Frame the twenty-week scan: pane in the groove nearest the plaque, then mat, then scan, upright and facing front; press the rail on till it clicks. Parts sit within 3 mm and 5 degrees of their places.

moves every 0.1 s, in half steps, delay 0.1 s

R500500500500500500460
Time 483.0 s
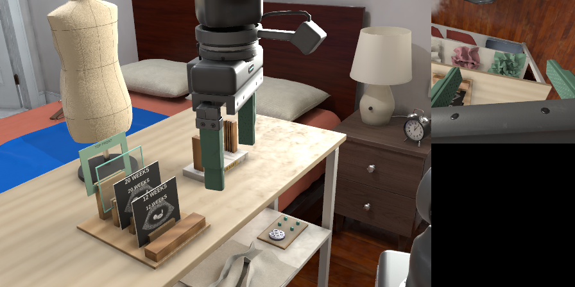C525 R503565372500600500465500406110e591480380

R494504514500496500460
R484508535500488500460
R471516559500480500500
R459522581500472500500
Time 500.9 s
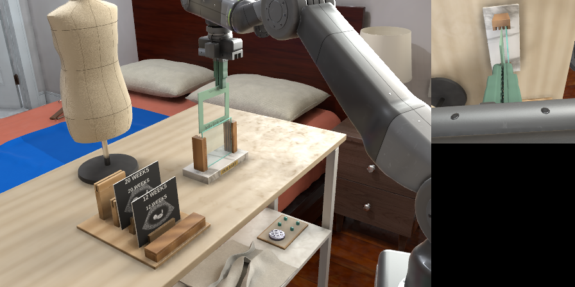C525 R501595542498600496579500438001e536533458

R501502496
R504506499
R504514501
R503524500
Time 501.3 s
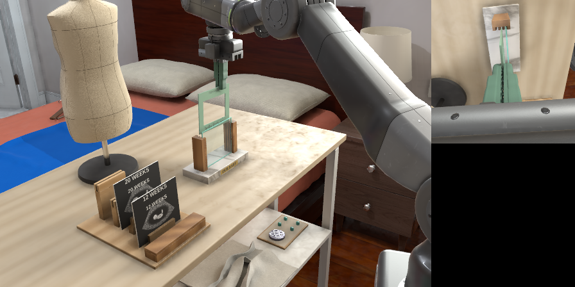C525 R501597542498600496579500438001e536533458

R500532494503500500500
R497548491506500497500
R496560490509500494500
R496566493
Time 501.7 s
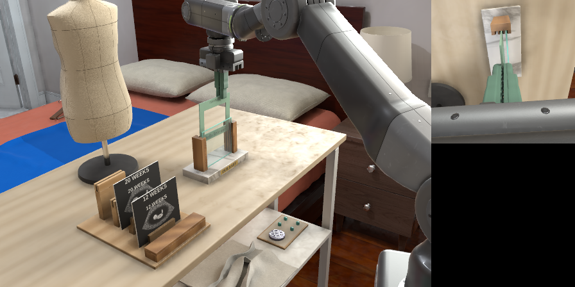C525 R501606542499600499579500438001e535533457

R500560497
R503542497
R503520497
R501506496
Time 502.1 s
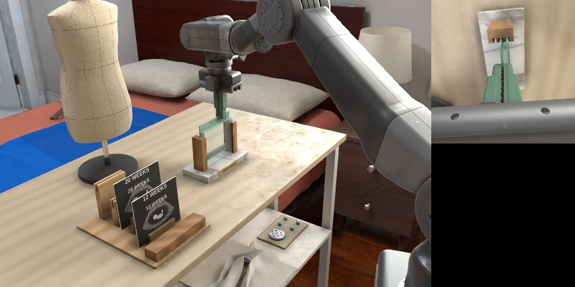C525 R500617542500600500579500438001e534535458

hold
hold
hold
R501498499500500500525
hold
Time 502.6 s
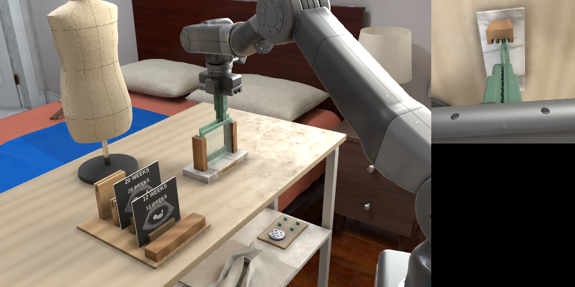C525 R500618541500600500579500438001e534535458

hold
hold
hold
hold
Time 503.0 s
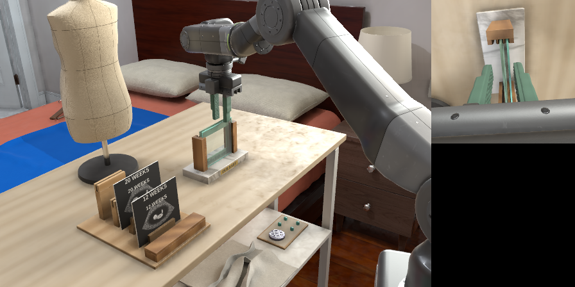C525 R500618541500600500579500438026e534535458

hold
hold
R500476497
R496456490
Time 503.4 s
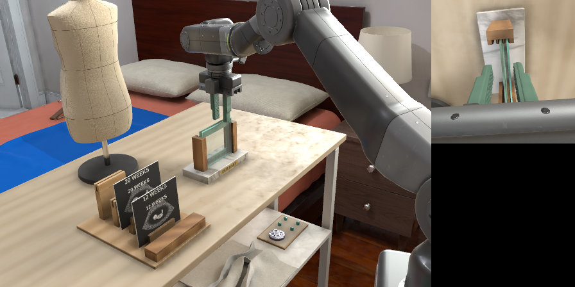C525 R500617542500600500579500438026e534535458

R479456461
R463466430
R453476414
R451484411
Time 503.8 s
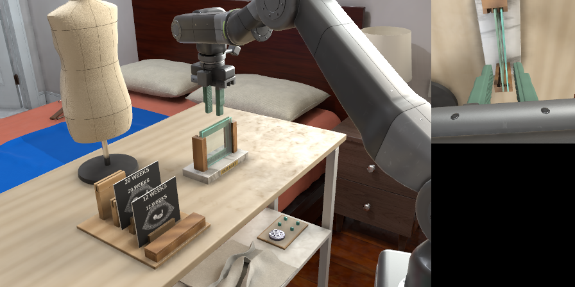C525 R495610531500600500579500438026e533527452

R451488411
R451486411
R452486410
R451488409
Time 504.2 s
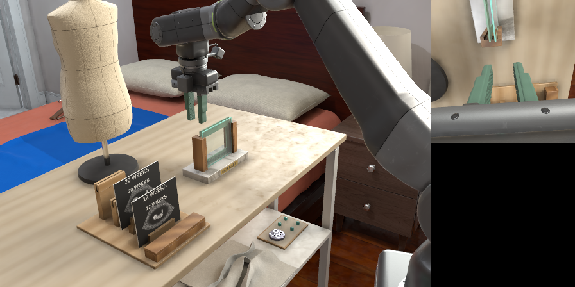C525 R484607512500600501579500438026e530517439

R449488410
R451488411
R451488411
R451488411499498501500
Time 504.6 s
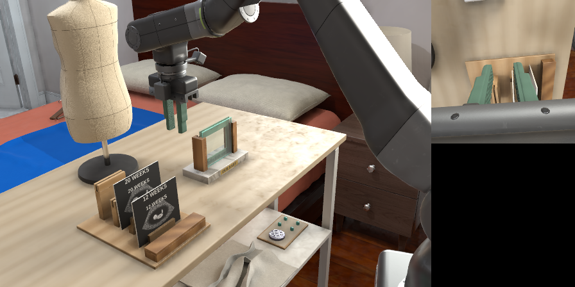C525 R471605491500600501579500438026e526510425

R451488411
R453488414
R463490430
R474492450
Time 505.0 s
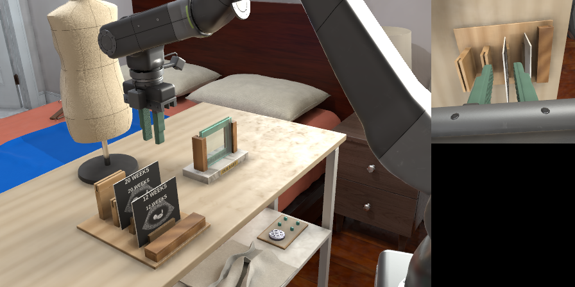C525 R462603474500600500579500439026e524507417

R486496474
hold
R501498499
hold
R501500499
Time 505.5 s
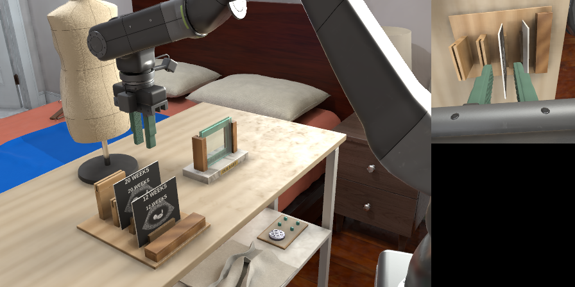C525 R459602470500600500579500439026e523506414

R501516499
R501534499
R501548499
R501554499
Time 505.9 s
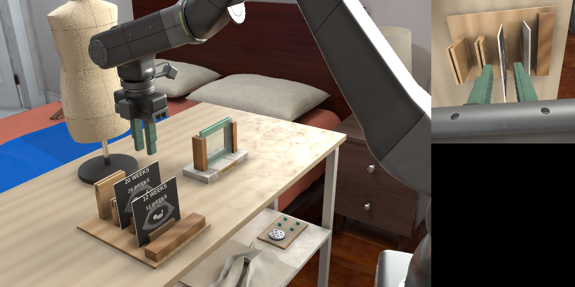C525 R459607470500600500579500439026e522507415

R501550499500500500500
R501536499
R503518497
hold
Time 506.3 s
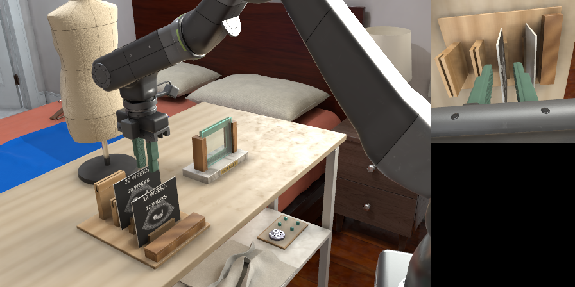C525 R459617470500600500579500439026e519511416

hold
R501498499500500500474
hold
hold
hold
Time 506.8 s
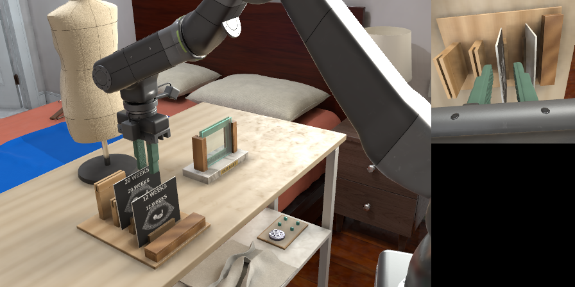C525 R459618470500600500579500439023e519511417

hold
hold
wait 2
R501474499
R504450501
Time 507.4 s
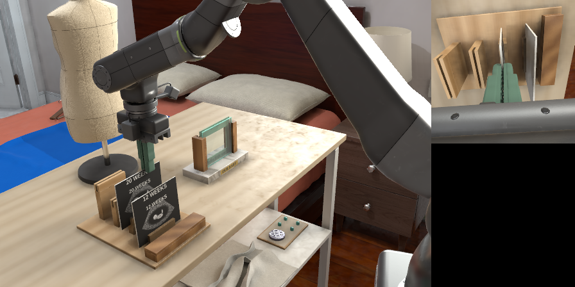C525 R459616470500600500579500439001e519510416

R521436519
R543436539
R560448556
R570462566499500501500
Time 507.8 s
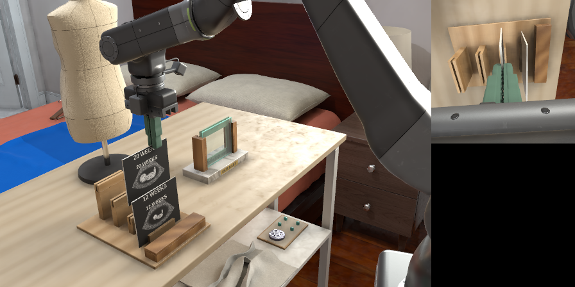C525 R465604476500600500579500439001e524506417

R571468571
R572466572
R567466575500500500500
R561468580
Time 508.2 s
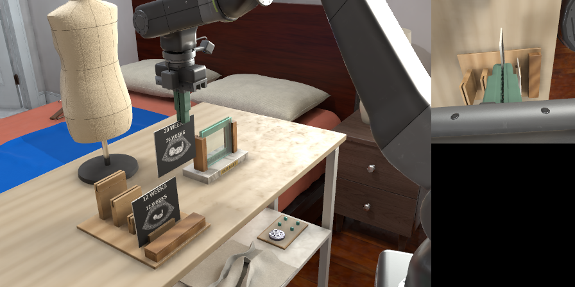C525 R481597492499600499579500439001e533504423

R554468584
R548466587499500501500
R539466590
R534468593
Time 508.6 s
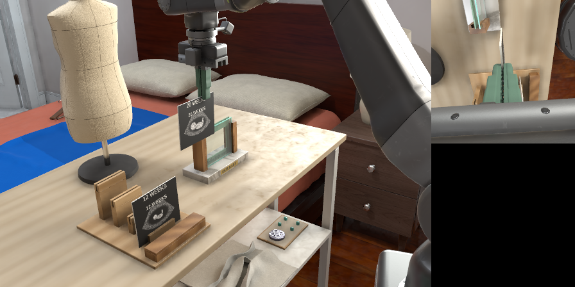C525 R493589514498600497579500439001e537509436

R528468595500502500500
R525470595
R522484592
R520500587500500503500
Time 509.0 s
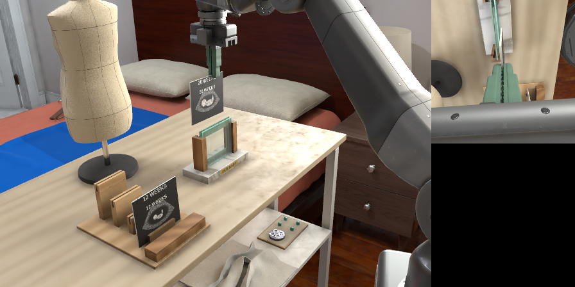C525 R498583535498600497579500438001e536525452

R514522558
R508538526
R500528503
hold
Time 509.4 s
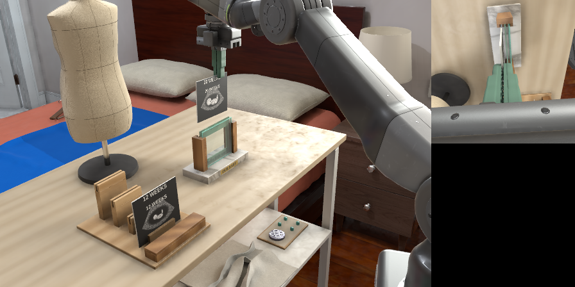C525 R500590544497600497579500438001e535535459

hold
hold
R499508496
R497518494
R497520494
